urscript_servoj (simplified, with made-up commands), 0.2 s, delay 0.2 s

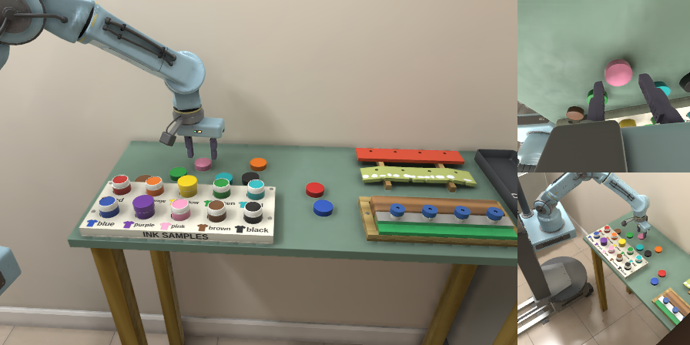R joints 44 41 1 86 -18 61 -64, 480 -398 39, 1 -1 -100, 10 -100 1, 46. Torso joints 455. Base. Camera -274 -748 535, 80 20 -56, 24 -97 0
servoj([0.7740, 0.7187, 0.0251, 1.5046, -0.3084, 1.0650, -1.1251])
rq_move(93)
set_torso([0.455])
set_base([0.000, 0.000, 0.0000])

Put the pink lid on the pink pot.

servoj([0.7760, 0.7501, 0.0256, 1.5220, -0.2927, 1.0074, -1.1072])
